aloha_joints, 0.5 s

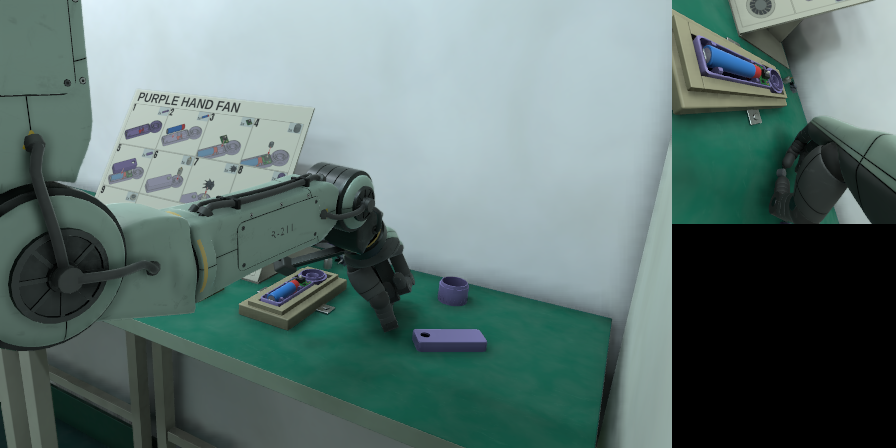R joints 3 -7 100 1 -48 -42, 557 -30 3, 23 -39 -89, 87 50 0, 6, tips 22 37 129, 24 72 131, 8 52 89, -13 49 80. Torso joints 751. Camera -90 -336 368, 80 51 -30, 55 -83 5
[0.048, -0.128, 1.749, 0.025, -0.842, -0.737, 0.06, 0.022, 0.037, 0.129, 0.024, 0.072, 0.131, 0.008, 0.052, 0.089, -0.013, 0.049, 0.080, 0.751]

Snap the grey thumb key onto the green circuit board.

[0.049, -0.126, 1.742, 0.026, -0.838, -0.739, 0.00, 0.022, 0.039, 0.128, 0.025, 0.067, 0.130, 0.007, 0.052, 0.089, -0.013, 0.049, 0.079, 0.751]
